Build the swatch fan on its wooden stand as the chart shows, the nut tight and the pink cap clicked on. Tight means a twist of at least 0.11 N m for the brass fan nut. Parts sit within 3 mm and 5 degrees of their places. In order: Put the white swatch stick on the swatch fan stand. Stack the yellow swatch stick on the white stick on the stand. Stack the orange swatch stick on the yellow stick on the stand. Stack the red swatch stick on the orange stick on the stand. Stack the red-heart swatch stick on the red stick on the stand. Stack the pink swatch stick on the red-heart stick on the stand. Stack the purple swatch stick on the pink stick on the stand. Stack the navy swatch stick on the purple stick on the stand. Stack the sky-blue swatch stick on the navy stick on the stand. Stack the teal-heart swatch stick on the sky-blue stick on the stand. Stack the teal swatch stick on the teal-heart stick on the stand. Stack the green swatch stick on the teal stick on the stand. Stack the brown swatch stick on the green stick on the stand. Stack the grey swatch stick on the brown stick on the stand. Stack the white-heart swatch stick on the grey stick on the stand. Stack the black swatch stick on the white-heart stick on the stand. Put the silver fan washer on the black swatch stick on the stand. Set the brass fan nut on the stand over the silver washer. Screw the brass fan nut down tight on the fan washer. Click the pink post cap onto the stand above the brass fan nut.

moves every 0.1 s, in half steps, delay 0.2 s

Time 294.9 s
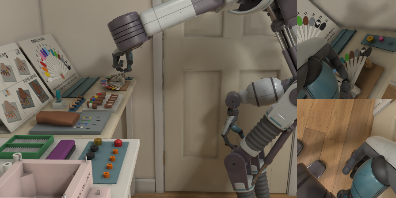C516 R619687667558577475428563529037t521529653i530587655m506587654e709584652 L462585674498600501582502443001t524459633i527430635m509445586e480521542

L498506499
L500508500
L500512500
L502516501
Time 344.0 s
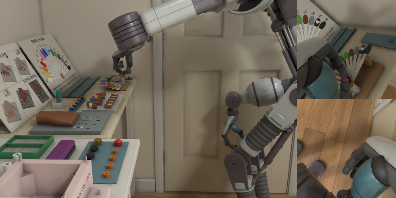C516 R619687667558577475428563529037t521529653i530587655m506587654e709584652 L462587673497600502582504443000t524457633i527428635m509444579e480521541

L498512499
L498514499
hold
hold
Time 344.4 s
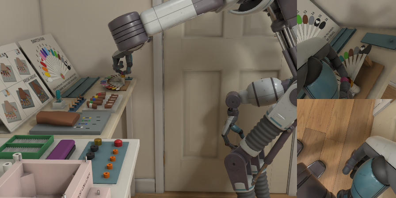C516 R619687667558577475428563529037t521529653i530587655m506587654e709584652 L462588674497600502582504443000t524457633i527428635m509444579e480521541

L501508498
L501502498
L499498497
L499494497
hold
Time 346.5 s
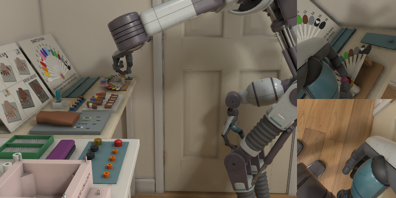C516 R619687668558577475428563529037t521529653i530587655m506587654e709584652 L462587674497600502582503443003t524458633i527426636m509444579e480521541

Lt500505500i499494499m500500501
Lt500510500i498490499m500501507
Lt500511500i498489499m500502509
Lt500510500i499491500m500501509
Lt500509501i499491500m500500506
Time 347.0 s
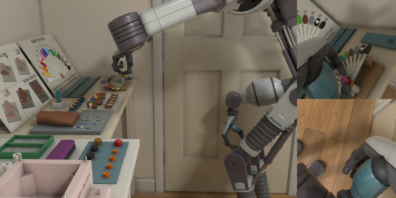C516 R619687668558577475428563529037t521529653i530587655m506587654e709584652 L462587673497600502582503443017t524468633i525416635m509446585e480521541

Li499493501m500499504
Li499496501
Lm500500502
Lm500500501
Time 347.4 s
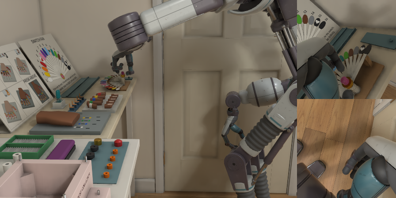C516 R619687668558577475428563529037t521529653i530587655m506587654e709584652 L462587673497600502582503443029t524476634i524407636m509446592e480521541

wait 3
L500490500
L501476498
L501460496
L504450493
L514446478498496499500
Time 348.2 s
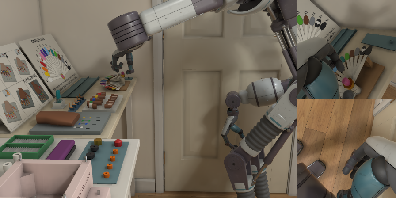C516 R619687668558577475428563529037t521529653i530587655m506587654e709584652 L462585673497600502582503443030t524477634i524407636m509446593e480521541

L527446458498492499500e501470469
L539452440498490499500e507468452
L548458426498490499500e514470445
L550464423498488496500e518472443
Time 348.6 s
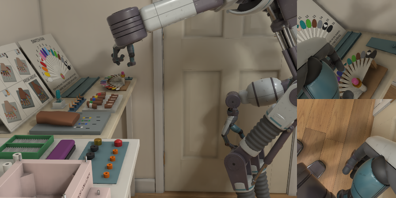C516 R619687668558577475428563529037t521529653i530587655m506587654e709584652 L466573667497600502585503447030t524477634i524407636m509446593e480514533

L548470426498488496500e519474445
L541474436497490498500
L535480446497492498500
L527484458497492498500
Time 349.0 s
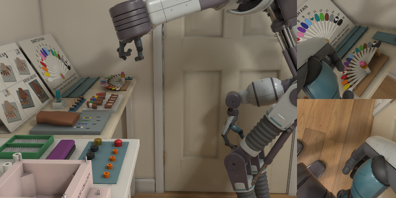C516 R619687667558577475428563529037t521529653i530587655m506587654e709584652 L475566653498600502588502453030t524477634i524407636m509446593e484510524

L521488468
L512492482499498497500
hold
hold
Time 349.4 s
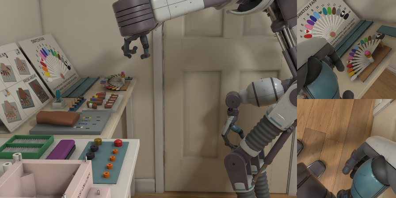C516 R619687668558577475428563529037t521529653i530587655m506587654e709585652 L482562643499600500591501458030t524477634i524407636m509446593e487507516

hold
L500500500
hold
hold
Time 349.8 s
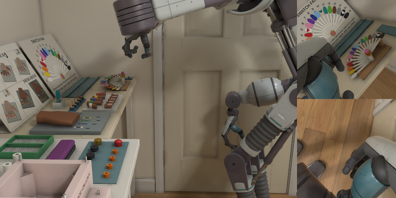C516 R619687668558577475428563529037t521529653i530587655m506587654e709585652 L482561642500600500591500458030t524477634i524407636m509446593e487506516

hold
hold
hold
hold
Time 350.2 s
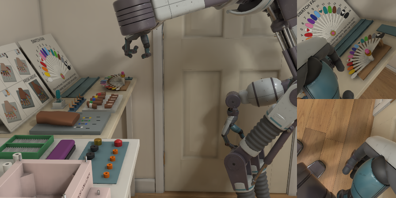C516 R619687668558577475428563529037t521529653i530587655m506587654e709585652 L482561642500600500591500458030t524477634i524407636m509446593e487506515

hold
hold
hold
hold
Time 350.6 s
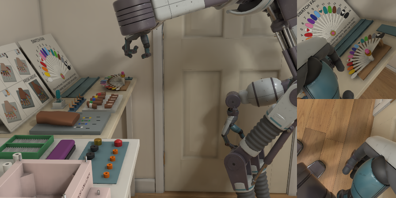C516 R619687668558577475428563529037t521529653i530587655m506587654e709585652 L482561642500600500591500458030t524477634i524407636m509446593e487506516

done
